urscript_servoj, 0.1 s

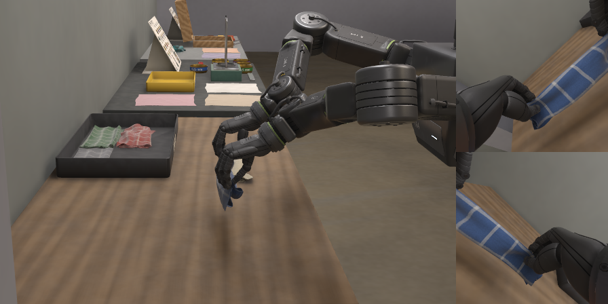R joints 108 33 -120 115 38 -65 102, 564 -89 148, 26 0 -97, 97 2 26, 1, tips 16 36 102, 18 50 106, 4 49 105, -11 44 102, -23 45 92. L joints 102 36 -113 115 36 -68 96, 563 95 147, 26 0 -97, -97 2 -26, 0, tips 15 -35 103, 17 -49 106, 4 -48 105, -11 -44 102, -23 -44 91. Torso joints 741. Base. Camera 626 1355 570, -4 -96 -27, -100 4 1
servoj([1.8891, 0.5774, -2.1016, 2.0087, 0.6641, -1.1288, 1.7787]) # right
rq_move(252) # right
set_thumb([0.016, 0.036, 0.102]) # right
set_index([0.018, 0.050, 0.106]) # right
set_middle([0.004, 0.049, 0.105]) # right
set_ring([-0.011, 0.044, 0.102]) # right
set_little([-0.023, 0.045, 0.092]) # right
servoj([1.7807, 0.6352, -1.9734, 2.0157, 0.6367, -1.1877, 1.6795]) # left
rq_move(254) # left
set_thumb([0.015, -0.035, 0.103]) # left
set_index([0.017, -0.049, 0.106]) # left
set_middle([0.004, -0.048, 0.105]) # left
set_ring([-0.011, -0.044, 0.102]) # left
set_little([-0.023, -0.044, 0.091]) # left
set_torso([0.741])
set_base([0.000, 0.000, 0.0000])

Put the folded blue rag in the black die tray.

servoj([1.8888, 0.5792, -2.1021, 2.0086, 0.6630, -1.1269, 1.7783]) # right
rq_move(255) # right
set_thumb([0.015, 0.050, 0.096]) # right
set_index([0.017, 0.038, 0.101]) # right
set_middle([0.004, 0.043, 0.103]) # right
set_ring([-0.011, 0.043, 0.102]) # right
servoj([1.7807, 0.6331, -1.9732, 2.0142, 0.6375, -1.1888, 1.6794]) # left
rq_move(255) # left
set_thumb([0.015, -0.051, 0.096]) # left
set_index([0.017, -0.037, 0.101]) # left
set_middle([0.004, -0.043, 0.103]) # left
set_ring([-0.011, -0.043, 0.102]) # left
set_little([-0.023, -0.045, 0.091]) # left
set_base([0.024, -0.053, -0.0012])
